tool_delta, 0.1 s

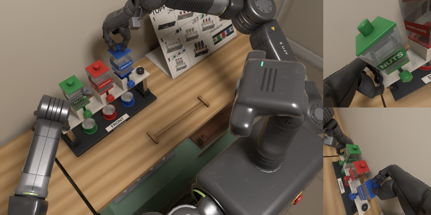R -136 593 635, -2 100 0, -98 -1 20, 9, tips 15 36 124, 23 59 125, 6 60 125, -10 43 56, -22 42 51. L -327 756 463, 1 100 0, 67 0 -75, 42, tips 15 -18 124, 24 -76 126, 6 -75 125, -10 -40 66, -21 -39 60. Base. Camera 905, -1 83 56, 100 1 0

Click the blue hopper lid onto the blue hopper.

R495506504506505499491t502520492i498489496m500491495r499500501l501499501 L500500500500500500499t500500500i500500500m500500500r500500500l500500500 B500500500
